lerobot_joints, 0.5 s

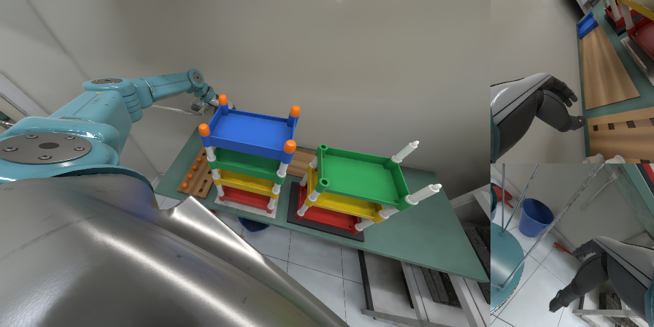R joints -16 29 -54 65 -91 -23 120, 129 -223 600, 4 -4 -100, 92 38 2, 96, tips 15 -12 123, 21 106 124, 4 106 125. L joints 63 64 -72 57 118 -52 -67, 519 490 970, 5 3 -100, -74 67 -1, 34, tips 15 -22 124, 22 -72 125, 4 -71 125. Torso joints 412. Base. Head 38 53. Camera 95 46 1460, 47 37 -80, 62 -79 0
{"right_j1.pos": -15.8, "right_j2.pos": 29.3, "right_j3.pos": -53.6, "right_j4.pos": 65.2, "right_j5.pos": -90.6, "right_j6.pos": -23.1, "right_j7.pos": 119.8, "right_grip.pos": 100, "right_thumb_x.pos": 15.0, "right_thumb_y.pos": -12.0, "right_thumb_z.pos": 123.1, "right_index_x.pos": 21.2, "right_index_y.pos": 105.7, "right_index_z.pos": 124.2, "right_middle_x.pos": 4.0, "right_middle_y.pos": 106.3, "right_middle_z.pos": 125.3, "left_j1.pos": 62.9, "left_j2.pos": 63.9, "left_j3.pos": -72.0, "left_j4.pos": 57.3, "left_j5.pos": 118.4, "left_j6.pos": -51.7, "left_j7.pos": -67.2, "left_grip.pos": 35, "left_thumb_x.pos": 15.3, "left_thumb_y.pos": -22.2, "left_thumb_z.pos": 124.2, "left_index_x.pos": 21.6, "left_index_y.pos": -71.5, "left_index_z.pos": 125.1, "left_middle_x.pos": 3.8, "left_middle_y.pos": -70.8, "left_middle_z.pos": 125.0, "t1.pos": 411.9, "forward.pos": 0.0, "left.pos": 0.0, "turn_left.pos": 0.0, "pan.pos": 38.2, "tilt.pos": 53.2}

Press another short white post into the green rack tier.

{"right_j1.pos": -15.9, "right_j2.pos": 29.4, "right_j3.pos": -53.4, "right_j4.pos": 65.5, "right_j5.pos": -90.4, "right_j6.pos": -23.0, "right_j7.pos": 119.5, "right_grip.pos": 100, "right_thumb_x.pos": 15.0, "right_thumb_y.pos": -12.0, "right_thumb_z.pos": 123.1, "right_index_x.pos": 21.2, "right_index_y.pos": 105.6, "right_index_z.pos": 124.3, "right_middle_x.pos": 4.0, "right_middle_y.pos": 106.3, "right_middle_z.pos": 125.3, "left_j1.pos": 53.3, "left_j2.pos": 72.7, "left_j3.pos": -72.1, "left_j4.pos": 59.4, "left_j5.pos": 128.6, "left_j6.pos": -42.4, "left_j7.pos": -75.4, "left_grip.pos": 35, "left_thumb_x.pos": 15.3, "left_thumb_y.pos": -22.3, "left_thumb_z.pos": 124.2, "left_index_x.pos": 21.5, "left_index_y.pos": -71.6, "left_index_z.pos": 125.0, "left_middle_x.pos": 3.8, "left_middle_y.pos": -70.7, "left_middle_z.pos": 124.7, "t1.pos": 411.3, "forward.pos": 0.1, "left.pos": 0.1, "turn_left.pos": 0.0, "pan.pos": 38.2, "tilt.pos": 53.2}
